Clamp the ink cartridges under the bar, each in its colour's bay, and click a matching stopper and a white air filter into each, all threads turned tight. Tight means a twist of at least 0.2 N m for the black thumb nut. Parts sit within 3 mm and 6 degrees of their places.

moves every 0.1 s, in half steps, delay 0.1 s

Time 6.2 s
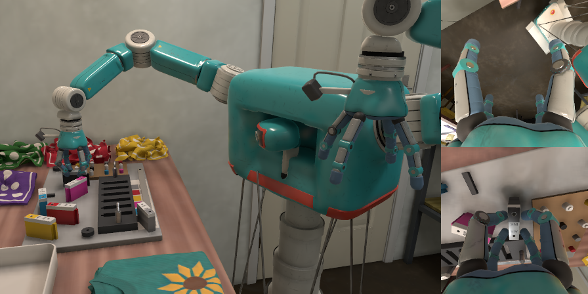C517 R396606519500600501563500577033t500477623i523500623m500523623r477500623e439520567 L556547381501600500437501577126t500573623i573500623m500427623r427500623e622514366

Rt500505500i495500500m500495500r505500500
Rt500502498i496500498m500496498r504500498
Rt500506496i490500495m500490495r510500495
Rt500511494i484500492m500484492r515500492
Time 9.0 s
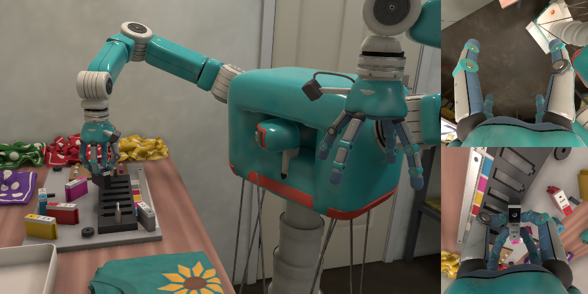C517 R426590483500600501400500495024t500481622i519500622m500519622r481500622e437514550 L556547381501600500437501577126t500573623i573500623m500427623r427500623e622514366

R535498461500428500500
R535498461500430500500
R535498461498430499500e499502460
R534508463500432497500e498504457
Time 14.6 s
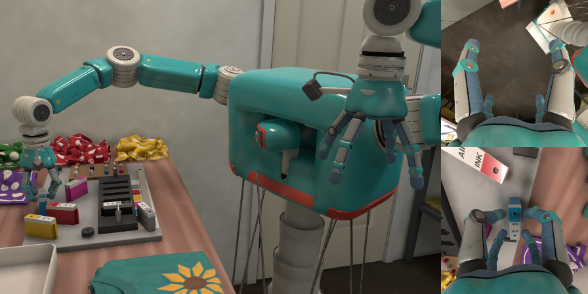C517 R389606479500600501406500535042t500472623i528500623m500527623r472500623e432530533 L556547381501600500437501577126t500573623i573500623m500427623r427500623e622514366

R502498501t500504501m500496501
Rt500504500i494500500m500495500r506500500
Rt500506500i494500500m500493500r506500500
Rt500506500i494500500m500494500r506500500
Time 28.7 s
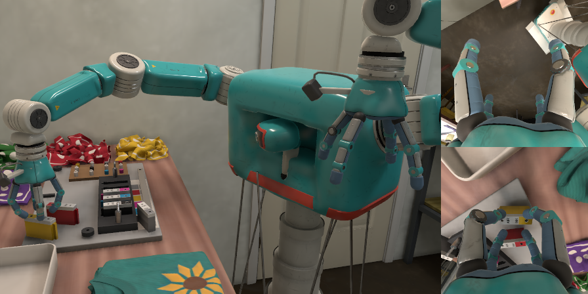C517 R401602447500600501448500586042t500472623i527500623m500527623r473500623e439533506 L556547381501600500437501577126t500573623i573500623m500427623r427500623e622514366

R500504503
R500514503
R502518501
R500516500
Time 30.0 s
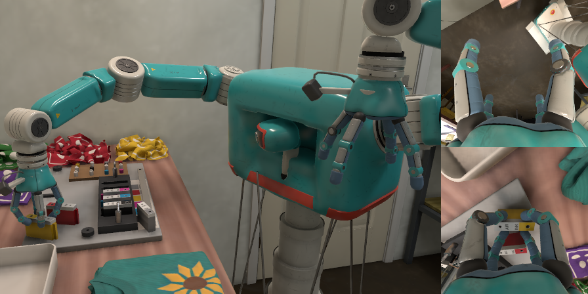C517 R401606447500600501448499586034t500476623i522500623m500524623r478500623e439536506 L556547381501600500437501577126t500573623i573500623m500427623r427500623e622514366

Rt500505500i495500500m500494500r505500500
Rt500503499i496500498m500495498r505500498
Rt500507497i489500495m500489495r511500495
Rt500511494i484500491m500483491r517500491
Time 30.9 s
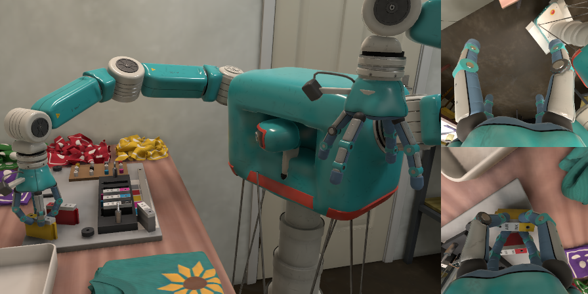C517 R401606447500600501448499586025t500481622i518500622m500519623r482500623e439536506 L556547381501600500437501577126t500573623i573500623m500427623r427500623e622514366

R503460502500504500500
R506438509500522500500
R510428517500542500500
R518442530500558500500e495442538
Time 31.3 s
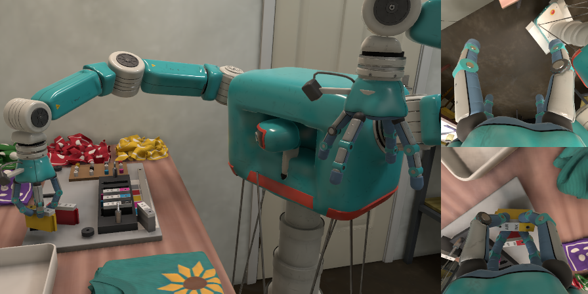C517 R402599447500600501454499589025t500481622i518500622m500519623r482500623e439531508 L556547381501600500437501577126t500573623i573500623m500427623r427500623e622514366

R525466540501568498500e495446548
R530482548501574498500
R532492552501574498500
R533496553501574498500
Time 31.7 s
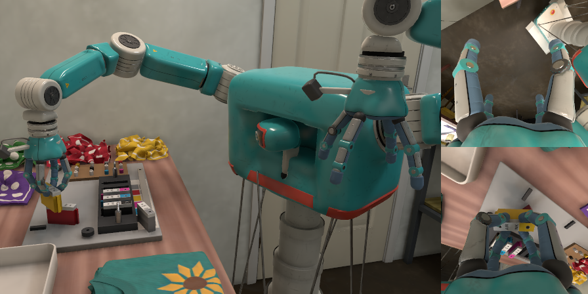C517 R406591455500600501500499600025t500481622i518500622m500519623r482500623e438520517 L556547381501600500437501577126t500573623i573500623m500427623r427500623e622514366

R532496552500572500500
R532496552502574501500
R532498552503574500500e509466543
R532498552501574498500e510466541
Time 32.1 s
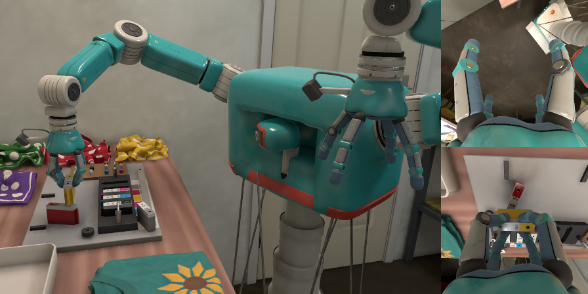C517 R413591466500600501552499585025t500481622i518500622m500519623r482500623e437512529 L556547381501600500437501577126t500573623i573500623m500427623r427500623e622514366

R532496552500574500500
R532496552500574500500
R532498552502574501500e504490550
R532498552502574501500e505496552
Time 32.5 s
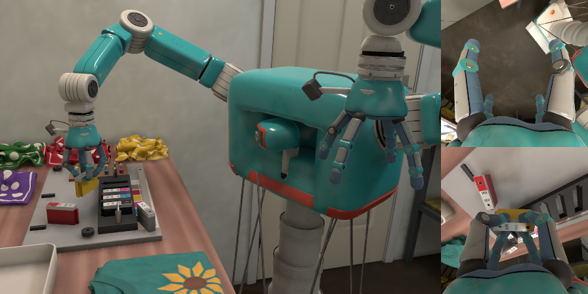C517 R420591477500600501589499546025t500481622i518500622m500519623r482500623e440506538 L556547381501600500437501577126t500573623i573500623m500427623r427500623e622514366

R532498552500572500500e503502554
R531496549500572500500e505502555
R531498549501572498500e503508554
R530516548501568498500e502512546
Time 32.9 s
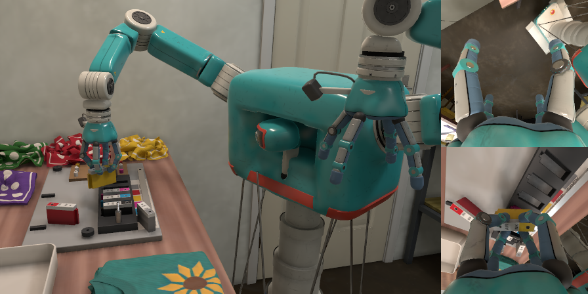C517 R427591488500600501600500494025t500481622i518500622m500519623r482500623e441505551 L556547381501600500437501577126t500573623i573500623m500427623r427500623e622514366

R526534543500560500500e499518536
R516540526502540501500e492526519
R507534510502518501500
R503518502500506500500
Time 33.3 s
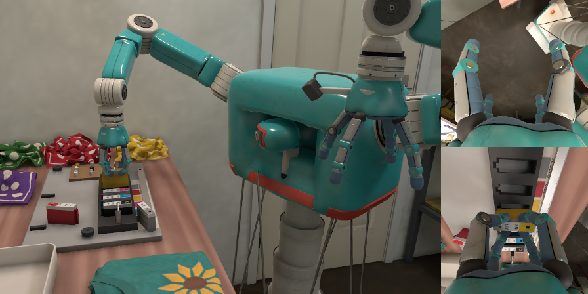C517 R432597496500600502589501454025t500481622i518500622m500519623r482500623e440509558 L556547381501600500437501577126t500573623i573500623m500427623r427500623e622514366

R502504501
hold
hold
R500504500499498502500
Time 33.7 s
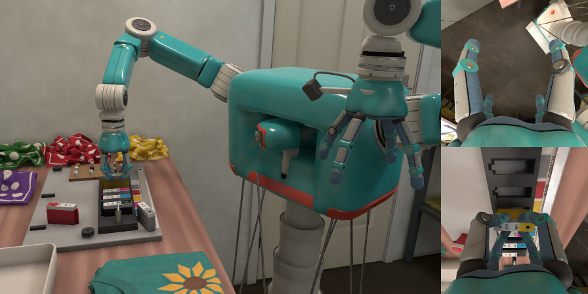C517 R432600497500600502587501451025t500481622i518500622m500519623r482500623e440511558 L556547381501600500437501577126t500573623i573500623m500427623r427500623e622514366

R501512498500496503500
R502518501500496503500
R502520501
R502520501
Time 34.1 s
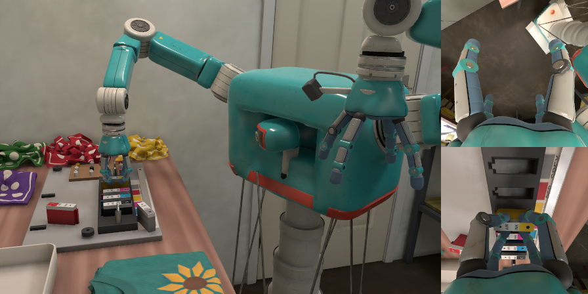C517 R432603496498600502588502453025t500481622i518500622m500519623r482500623e439511557 L556547381501600500437501577126t500573623i573500623m500427623r427500623e622514366

R500516500
R500508500
hold
hold
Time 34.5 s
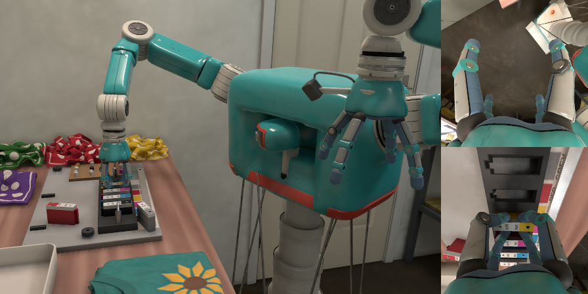C517 R432606496498600502588502453025t500481622i518500622m500519623r482500623e438513556 L556547381501600500437501577126t500573623i573500623m500427623r427500623e622514366

R502498501t500507497i488499495m500489495r512499494
Rt500502499i496500498m500496498r504500498
R502500501t500499500i501500500m500501500r499500500
Rt500498500i502500500m500502500r498500500
Rt500497500i503500500m500503500r497500500
hold
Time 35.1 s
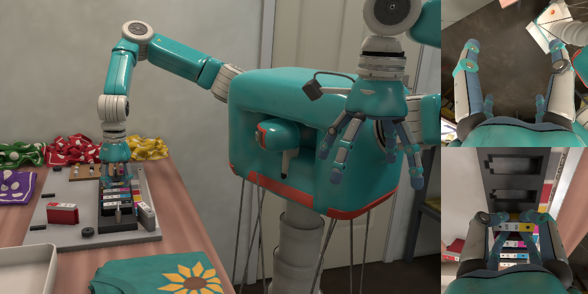C517 R432607496498600501588503453029t500478623i520500623m500521623r480500623e438513556 L556547381501600500437501577126t500573623i573500623m500427623r427500623e622514366

R500498500m500502500r498500500
hold
R500488500t500497500i505500500m500504500r495500500
R500472500m500504500r495500500
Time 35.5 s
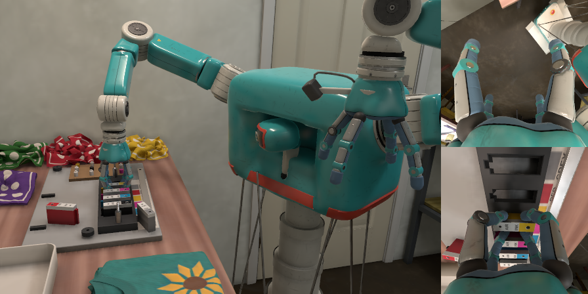C517 R432607496498600502588502453034t500476623i523500623m500524623r477500623e438513555 L556547381501600500437501577126t500573623i573500623m500427623r427500623e622514366

R489460485500486500500t500497500
R470460459500462500500
R455472436500440500500
R446484425500422500500
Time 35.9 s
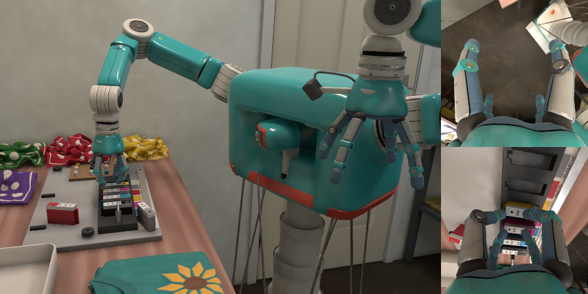C517 R427599490498600501595502470041t500473623i527500623m500527623r473500623e438512554 L556547381501600500437501577126t500573623i573500623m500427623r427500623e622514366

R444492423500412500500e486520426
R446494425500412500500
R449496427500416500500
R451502431500420500500
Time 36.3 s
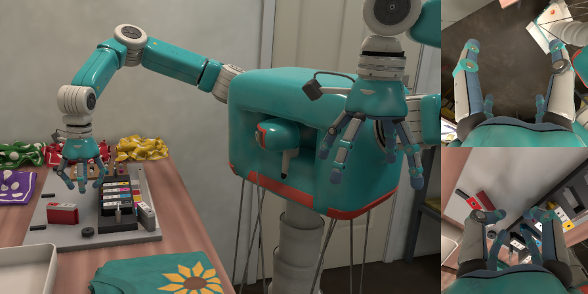C517 R415598474499600501595501532041t500473623i527500623m500527623r473500623e435516539 L556547381501600500437501577126t500573623i573500623m500427623r427500623e622514366

R458508446500440500500
R472516463499466502500
R487514481499486502500
R495506494
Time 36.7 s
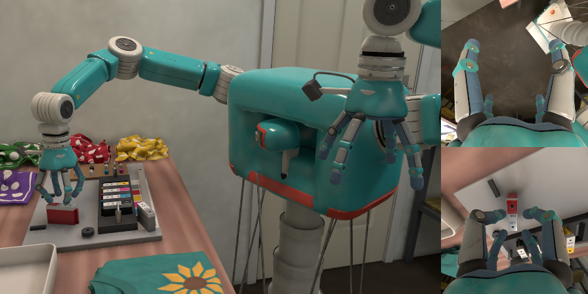C517 R407601463500600501577500564041t500473623i527500623m500527623r473500623e434524526 L556547381501600500437501577126t500573623i573500623m500427623r427500623e622514366

hold
hold
hold
R500504503
R500514503
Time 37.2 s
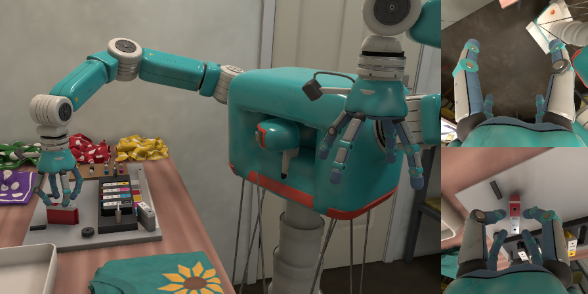C517 R407602463499600501576500565041t500473623i527500623m500527623r473500623e434525525 L556547381501600500437501577126t500573623i573500623m500427623r427500623e622514366

R502518501
R502516501
R502510501
hold
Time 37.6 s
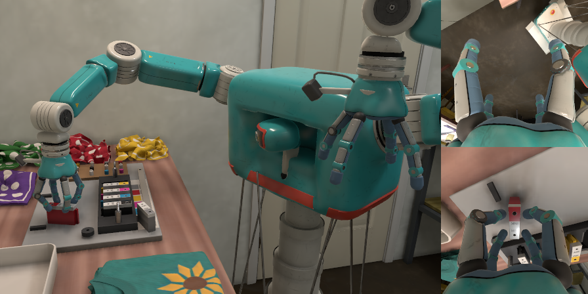C517 R407606463499600501576500565041t500473623i527500623m500527623r473500623e434527525 L556547381501600500437501577126t500573623i573500623m500427623r427500623e622514366

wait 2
Rt500504500i496500500m500496500r505500500
R502498501
Rt500504500i496500500m500496500
Rt500504500i496500500m500495500r505500500
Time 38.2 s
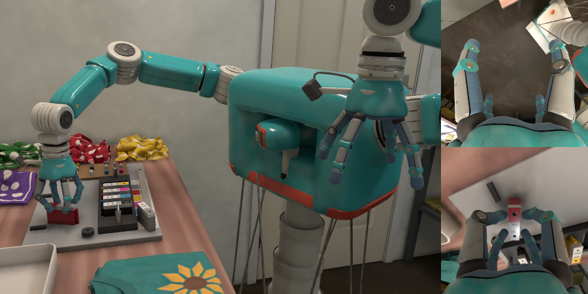C517 R407606463499600501576500565036t500476623i525500623m500525623r476500623e434527525 L556547381501600500437501577126t500573623i573500623m500427623r427500623e622514366

Rt500504500i496500500r505500500
Rt500504500i496500500m500495500r505500500
Rt500500501i498500500m500501500r500500499
Rt500503498i494500497m500494497r506500497
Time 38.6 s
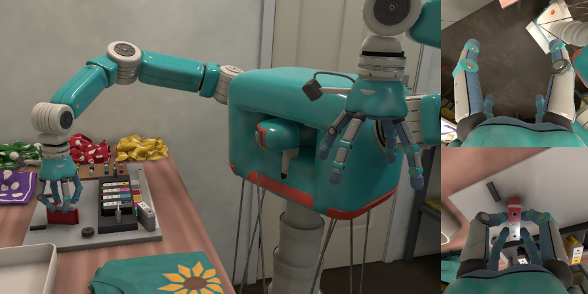C517 R407606463499600501576500565028t500480623i521500623m500521624r480500624e434527525 L556547381501600500437501577126t500573623i573500623m500427623r427500623e622514366

Rt500507496i488500494m500487494r513500494
Rt500511494i484500492m500483492r517500492
Rt500510496i486500494
Rr515500493
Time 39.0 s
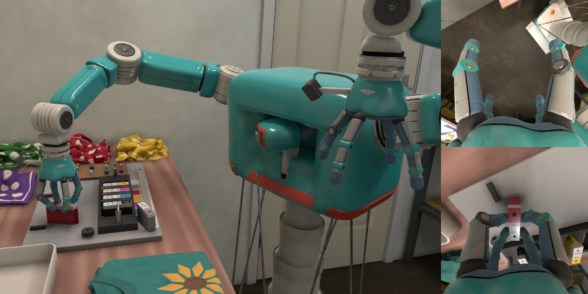C517 R407606463499600501576500565025t500481622i519500622m500519622r482500622e434527525 L556547381501600500437501577126t500573623i573500623m500427623r427500623e622514366

hold
hold
R500480503
R502462504499496502500
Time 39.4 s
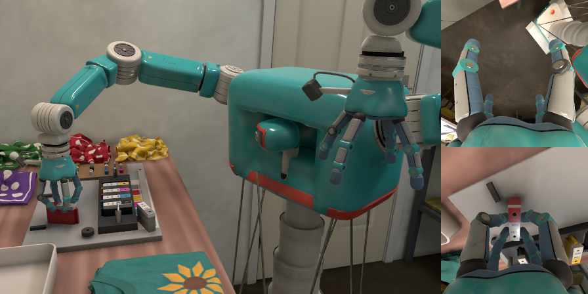C517 R407606463499600501576500565024t500481622i519500622m500519622r482500622e434527525 L556547381501600500437501577126t500573623i573500623m500427623r427500623e622514366

R505448511499476502500
R511446520500452500500
R513452524500436500500
R515466528502430501500e502478531
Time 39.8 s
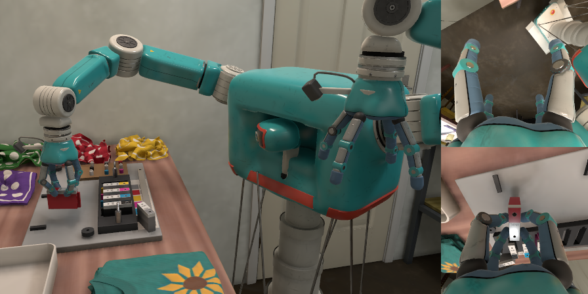C517 R408596466499600500559501581024t500481622i519500622m500519622r482500622e434522529 L556547381501600500437501577126t500573623i573500623m500427623r427500623e622514366

R515476530502428501500
R515482530500426500500
R517488532500428500500
R516490533502428501500
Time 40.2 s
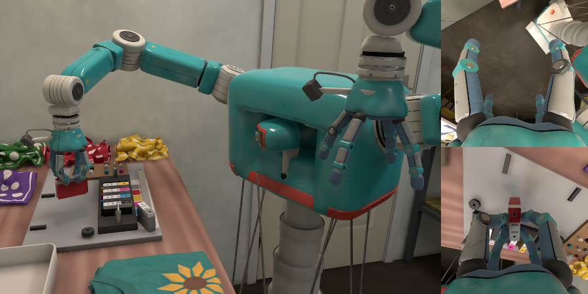C517 R411592472499600500509500600024t500481622i519500622m500519622r482500622e434519537 L556547381501600500437501577126t500573623i573500623m500427623r427500623e622514366

R517492534502426501500
R518494533500428500500
R517494534500428500500e503496537
R517494534500428500500e505496535
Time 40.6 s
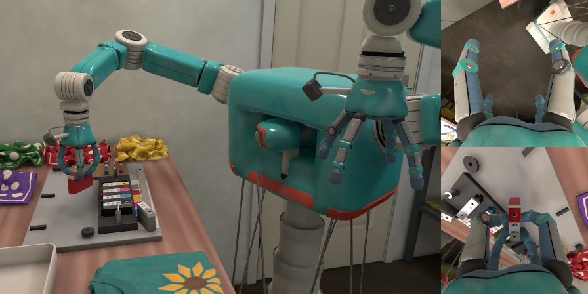C517 R415591479499600500456499590024t500481622i519500622m500519622r482500622e434519545 L556547381501600500437501577126t500573623i573500623m500427623r427500623e622514366

R518494533500428500500e505498535
R517494534500426500500
R517494534502426501500
R517496534502428501500
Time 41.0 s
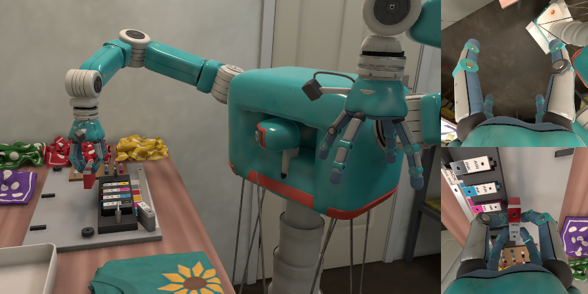C517 R418590486499600499416499554024t500481622i519500622m500519622r482500622e435519553 L556547381501600500437501577126t500573623i573500623m500427623r427500623e622514366

R517496534500428500500
R517494534500428500500
R517496534503426500500e510498531
R517496532503426500500e511496530
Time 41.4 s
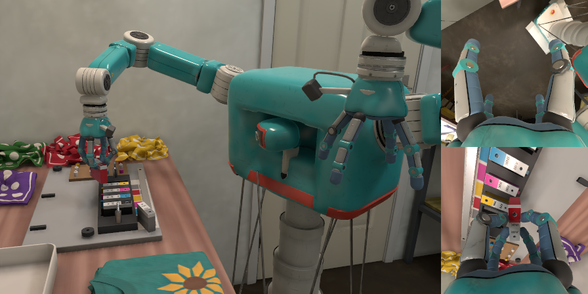C517 R422590493499600500400499503024t500481622i519500622m500519622r482500622e437520561 L556547381501600500437501577126t500573623i573500623m500427623r427500623e622514366

R517498532500428500500e511500530
R517502534500428500500e511502533
R516508533501426498500
R515514530503428500500
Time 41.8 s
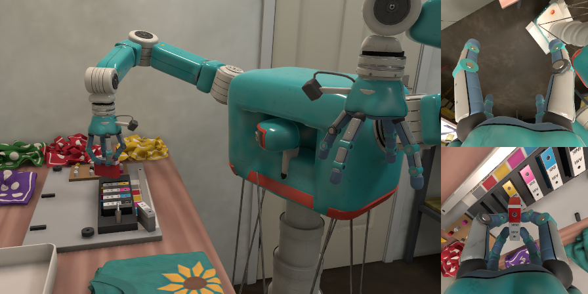C517 R426590500500600500413500451024t500481622i519500622m500519622r482500622e439519568 L556547381501600500437501577126t500573623i573500623m500427623r427500623e622514366

R515524528502430501500
R514532525500438500500
R508534516500456500500
R504530508500478500500
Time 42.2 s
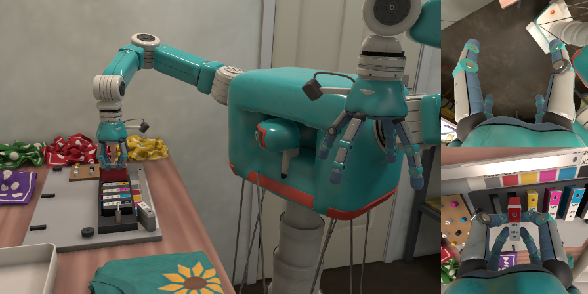C517 R429596506500600501446501416024t500481622i519500622m500519622r482500622e441522573 L556547381501600500437501577126t500573623i573500623m500427623r427500623e622514366

R503518502500492500500
R502504501
hold
hold
R500506500501500498500
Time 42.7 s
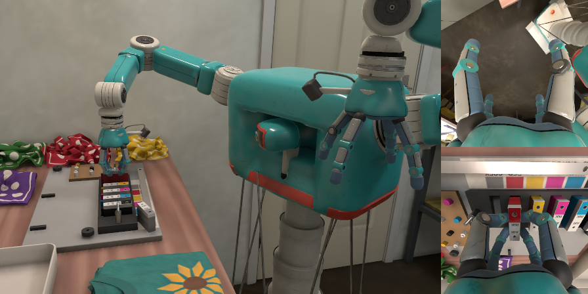C517 R429600506500600501451501413024t500481622i519500622m500519622r482500622e440523573 L556547381501600500437501577126t500573623i573500623m500427623r427500623e622514366

R500512500
R500518500
R500520500
R502518501
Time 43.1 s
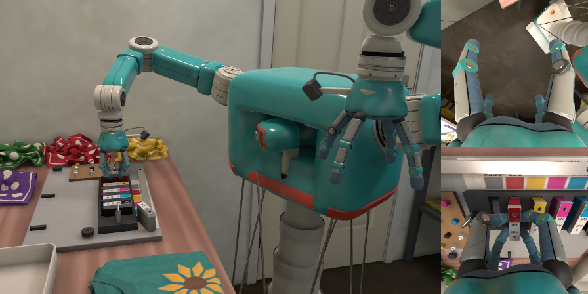C517 R429603506501600502451502413024t500481622i519500622m500519622r482500622e440524572 L556547381501600500437501577126t500573623i573500623m500427623r427500623e622514366

R502514501e497500493
R502508501t500510495m499486494
hold
hold
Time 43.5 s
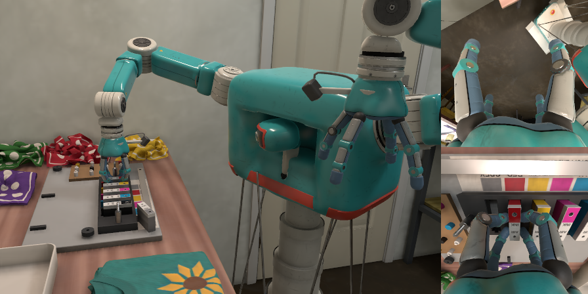C517 R429606506501600502451502413024t500481622i519500622m500519622r482500622e439525571 L556547381501600500437501577126t500573623i573500623m500427623r427500623e622514366

hold
R500498500t500505498i493500497m500492497r507500497
R500500500t500499500i499500500m500499500r501500500
Rt500498500i501500500m500501500r499500500
Rt500498500i503500500m500503500r498500500
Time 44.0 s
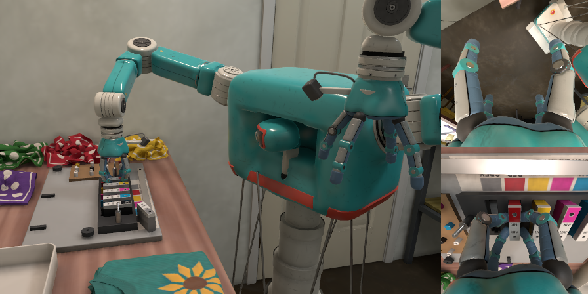C517 R429607506500600502451502413026t500480622i520500622m500520623r481500622e439525571 L556547381501600500437501577126t500573623i573500623m500427623r427500623e622514366

Rt500498500r498500500
hold
Rm500501500r499500500
hold
R503488500t500496500i503500500m500504500r495500500
